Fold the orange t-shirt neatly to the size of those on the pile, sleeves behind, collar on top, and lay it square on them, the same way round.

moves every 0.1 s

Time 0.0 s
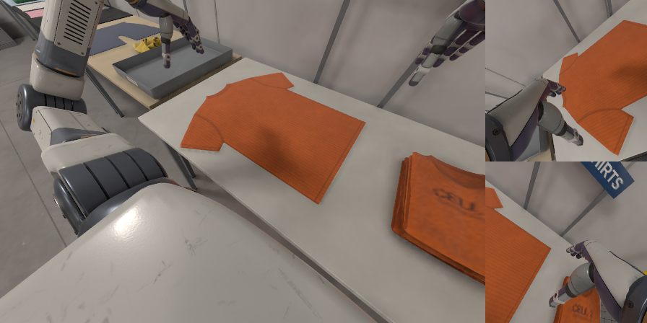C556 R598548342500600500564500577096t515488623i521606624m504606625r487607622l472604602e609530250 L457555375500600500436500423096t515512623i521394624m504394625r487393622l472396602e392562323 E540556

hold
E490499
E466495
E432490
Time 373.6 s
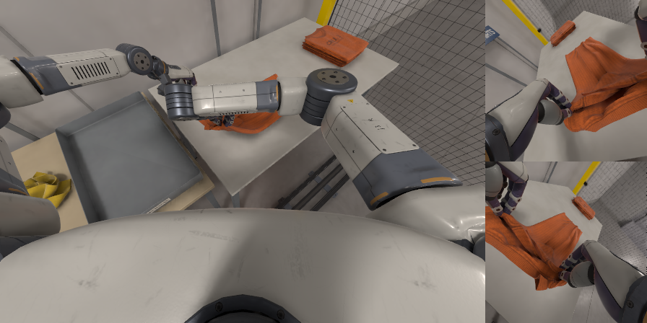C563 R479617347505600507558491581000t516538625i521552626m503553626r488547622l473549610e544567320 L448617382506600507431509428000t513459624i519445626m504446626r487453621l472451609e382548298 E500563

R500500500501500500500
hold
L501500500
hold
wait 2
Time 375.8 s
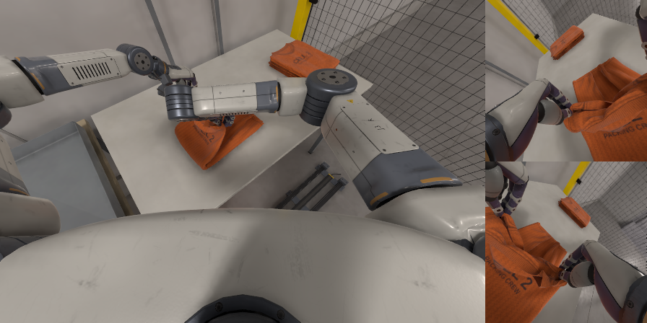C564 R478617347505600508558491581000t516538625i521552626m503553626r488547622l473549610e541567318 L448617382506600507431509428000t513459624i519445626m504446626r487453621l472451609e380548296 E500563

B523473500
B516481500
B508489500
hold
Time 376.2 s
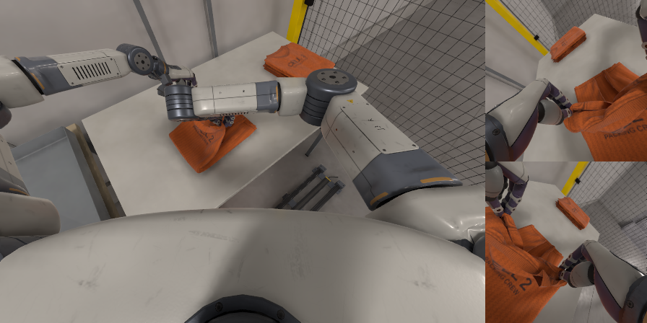C564 R478617347505600508558491581000t516538625i521552626m503553626r488547622l473549610e543567319 L448617382506600507431509428000t513459624i519445626m504446626r487453621l472451609e381548297 E500563

hold
hold
hold
hold
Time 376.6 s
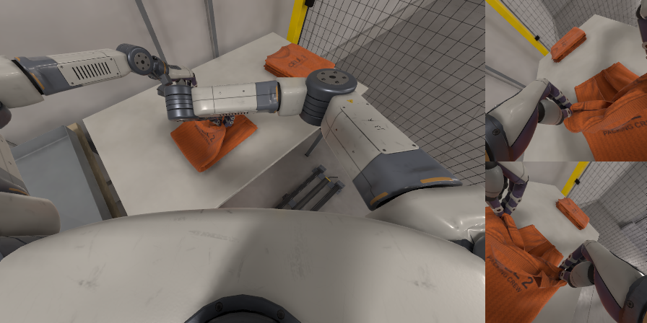C563 R479617347506600508558490581000t516538625i521552626m503553626r488547622l473549610e544567320 L448617382507600507431510428000t513459624i519445626m504446626r487453621l472451609e383548299 E500563

hold
hold
hold
hold
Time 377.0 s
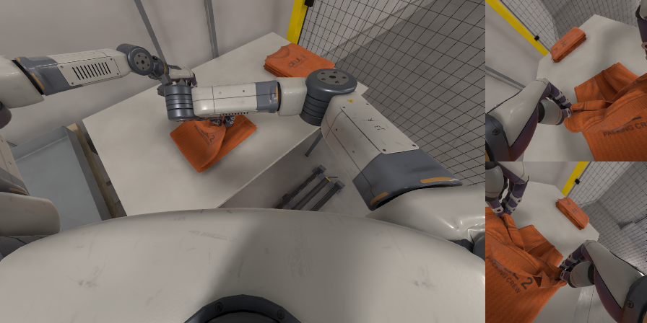C563 R479617347506600508558490581000t516538625i521552626m503553626r488547622l473549610e544567320 L448617382506600507431509429000t513459624i519445626m504446626r487453621l472451609e382548299 E500563

hold
hold
Le498509499
Re500500500 Le496519496
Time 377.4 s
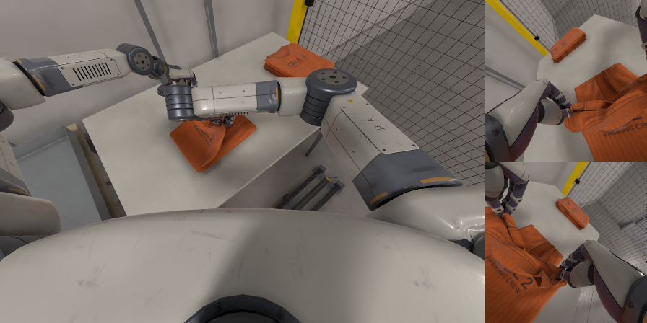C563 R478617347505600508558490581000t516538625i521552626m503553626r488547622l473549610e544567320 L448617382506600507431509429000t513459624i519445626m504446626r487453621l472451609e382549298 E500563

Le496527495
L500500500e497526495
Le499526496
Le501526497
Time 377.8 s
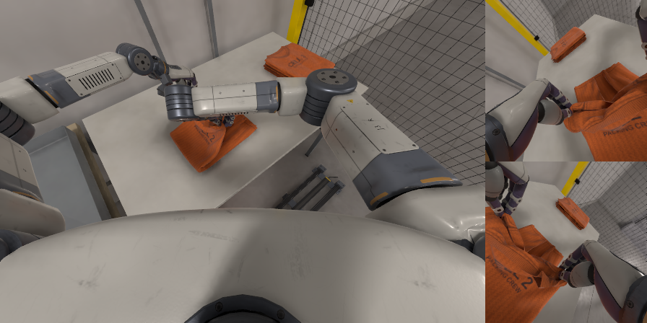C564 R479617347505600508558490581000t516538625i521552626m503553626r488547622l473549610e544567320 L448617382506600507431509429000t513459624i519445626m504446626r487453621l472451609e381559296 E500563

Le501527495
Le503527496
Le504527496
Le506527497
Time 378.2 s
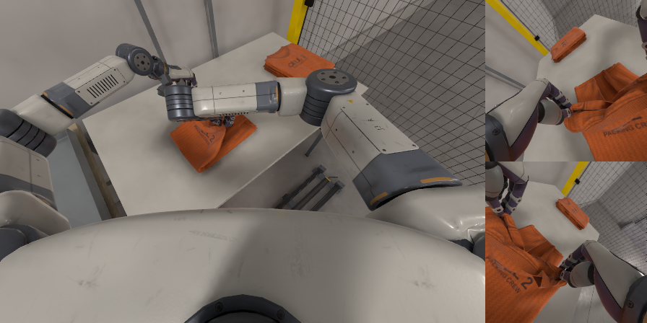C563 R479617347505600508558490581000t516538625i521552626m503553626r488547622l473549610e544567320 L448617382507600507431509428000t513459624i519445626m504446626r487453621l472451609e382570295 E500563

Le508528497
Le510529497
L501500500e512529497
Le514529498
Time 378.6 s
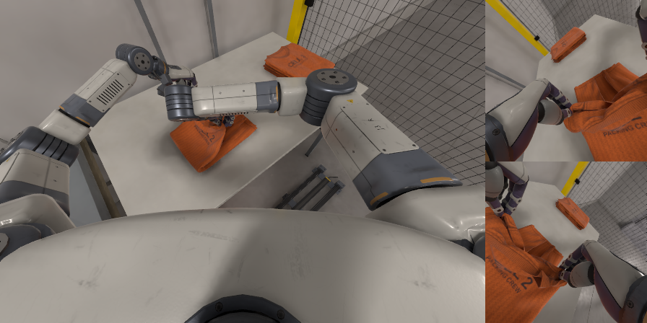C563 R479616347505600508558490581000t516538625i521552626m503553626r488547622l473549610e544567320 L448617382507600507431510428000t513459624i519445626m504446626r487453621l472451609e386582293 E500563

Le516528498
Le518528498
Le521527499
Le523527499
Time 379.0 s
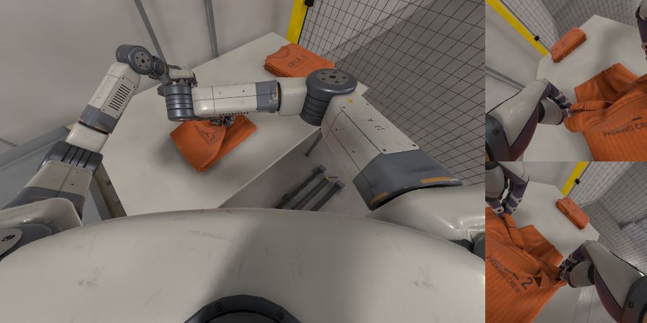C563 R479617347505600508558490581000t516538625i521552626m503553626r488547622l473549610e544567320 L448617382507600507431510428000t513459624i519445626m504446626r487453621l472451609e393593293 E500563

Le526526500
Le528525500
Le531523501
Le533521502
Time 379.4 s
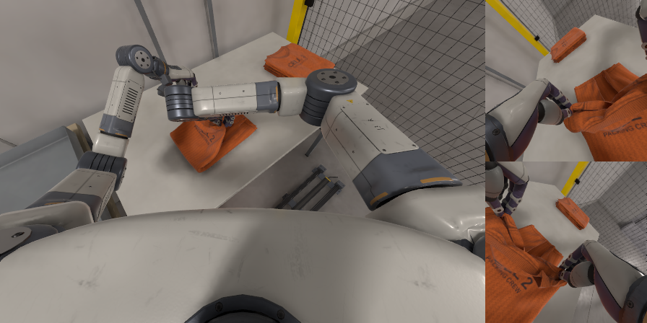C563 R479617347506600508558490581000t516538625i521552626m503553626r488547622l473549610e544567320 L448617382507600507431510428000t513459624i519445626m504446626r487453621l472451609e404604292 E500563

Le532518503
R503503503 L503503503
R505507506499500500500 L506506505
R508511508498500501500 L508510508499500502500
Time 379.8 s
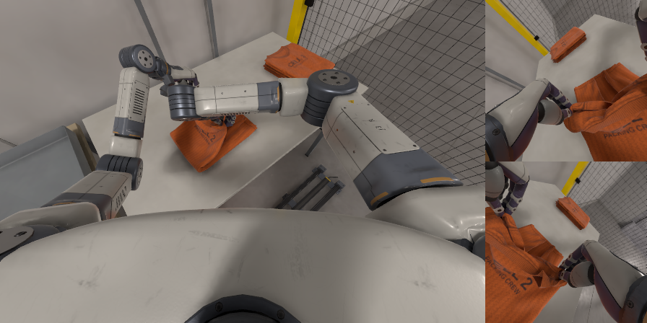C563 R480618349505600507558491581000t516538625i521552626m503553626r488547622l473549610e545567320 L449619384507600507431509428000t513459624i519445626m504446626r487453621l472451609e413608293 E500563

R509512509e510499501 L509512510
R511513511499500502500e511491503 L511512511498500502500
R512514512498500502500 L512513511498500502500
R513516512 L513515512498500502500
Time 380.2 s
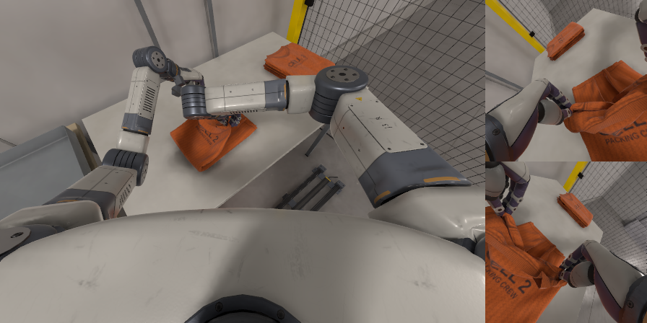C563 R484624353503600505558494581000t516538625i521552626m503553626r488547622l473549610e549566321 L454624388504600504431505428000t513459624i519445626m504446626r487453621l472451609e417607297 E500563

R513517513497500501500 L513516513499500502500
R513518514497500502500 L514518514498500502500
R514518514497500502500 L514519514498500502500
R515519514498500502500 L515519515498500502500
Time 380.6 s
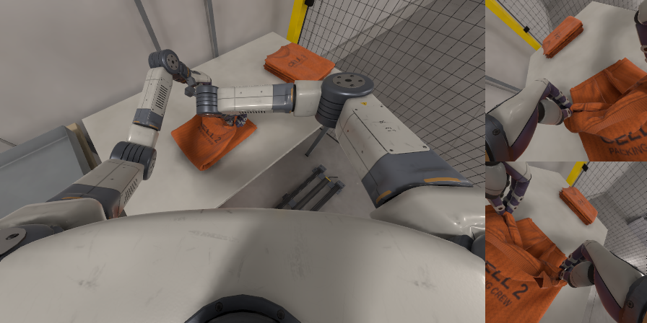C563 R489631358501600501558499582000t516538625i521552626m503553626r488547622l473549610e554569320 L459631393501600501430501428000t513459624i519445626m504446626r487453621l472451609e422605301 E500563

R515520515498500502500 L515519515498500503500
R515520515497500502500 L515519515498500503500
R514519514497500502500 L515519514498500503500
R514519513497500503500 L514519513498500503500
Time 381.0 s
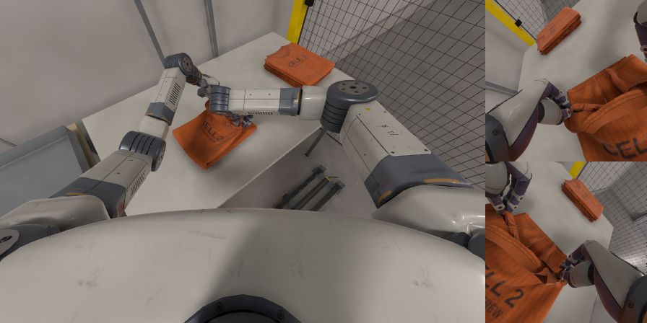C563 R495639364498600497558504581000t516538625i521552626m503553626r488547622l473549610e559573319 L465639399497600497430496428000t513459624i519445626m504446626r487453621l472451609e430600306 E500563

R513518513497500503500 L513517513498500502500
R513517513497500502500 L513517513498500502500
R511516511498500502500 L512516512498499502500
R511515510498500502500 L511515511498499502500
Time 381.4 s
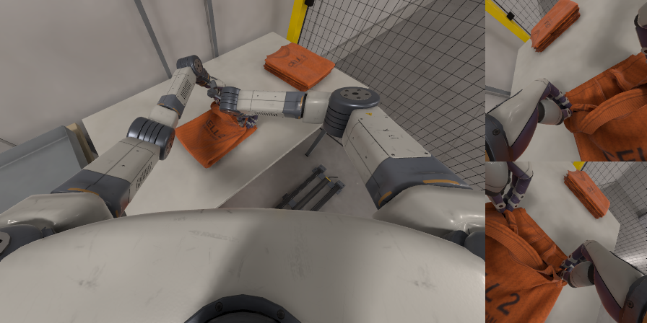C563 R500646369495600493558509581000t516538625i521552626m503553626r488547622l473549610e562576318 L470646404494600493431491428000t513459624i519445626m504446626r487453621l472451609e438593311 E500563

R510513510 L509514510498500502500
R509512508498500501500 L508511509499500502500
R507510507 L508509505499500502500e524462514
R504506504499500501500 L505506502e518471509
